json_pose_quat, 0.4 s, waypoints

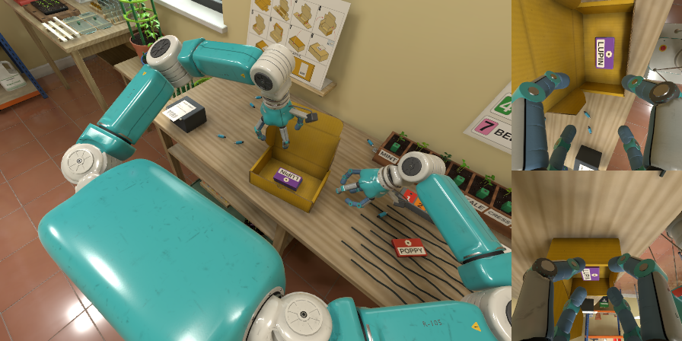R 466 -224 133, -3 51 -86, -75 55 36, 39, tips 0 -26 123, 26 0 123, 0 26 123, -26 0 123. L 428 -2 268, 27 -3 -96, -63 -76 -16, 77, tips 0 45 123, 47 0 124, 0 -45 123, -47 0 123. Base. Camera -19 -229 733, 51 34 -79, 59 -81 3
{"right": {"position": [0.466, -0.224, 0.133], "rotation": [0.097, -0.403, 0.876, 0.248], "gripper": 0.039, "thumb": [0.000, -0.026, 0.123], "index": [0.026, 0.000, 0.123], "middle": [0.000, 0.026, 0.123], "ring": [-0.026, 0.000, 0.123]}, "left": {"position": [0.428, -0.002, 0.268], "rotation": [0.036, -0.929, 0.342, -0.134], "gripper": 0.077, "thumb": [0.000, 0.045, 0.123], "index": [0.047, 0.000, 0.124], "middle": [0.000, -0.045, 0.123], "ring": [-0.047, 0.000, 0.123]}, "base": [0.000, 0.000, 0.000]}

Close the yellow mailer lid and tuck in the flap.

{"right": {"position": [0.450, -0.158, 0.121], "rotation": [0.123, -0.391, 0.851, 0.328], "gripper": 0.040, "middle": [0.000, 0.027, 0.123]}, "left": {"position": [0.499, -0.004, 0.315], "rotation": [0.086, -0.917, 0.338, -0.194], "gripper": 0.053, "thumb": [0.000, 0.035, 0.123], "index": [0.028, 0.000, 0.124], "middle": [0.000, -0.029, 0.123], "ring": [-0.028, 0.000, 0.124]}}
